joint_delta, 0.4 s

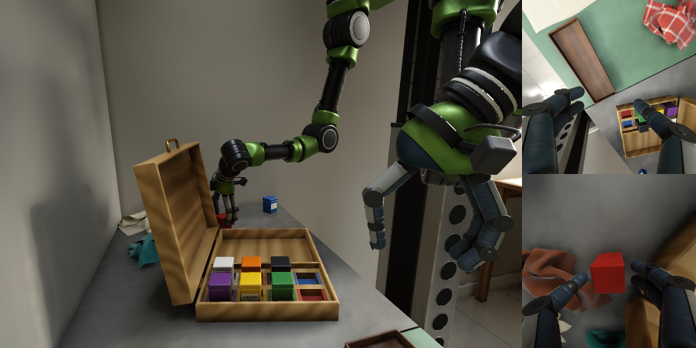R joints -19 11 80 -45 -88 -93, 539 -157 58, 3 -8 -100, -37 92 -8, 61, tips 0 -39 145, 12 39 146, -12 38 147. L joints 53 8 117 49 -110 121, 396 489 255, 8 -5 -100, 86 -49 9, 69, tips 0 43 145, 12 -42 146, -12 -43 146. Torso joints 728. Base. Camera 639 715 399, -25 -94 -22, -97 26 0

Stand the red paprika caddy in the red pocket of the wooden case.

R500499500500501500490t500505500i500495500m500495500 L500500500500500500501t500500500m500499500 B500500500
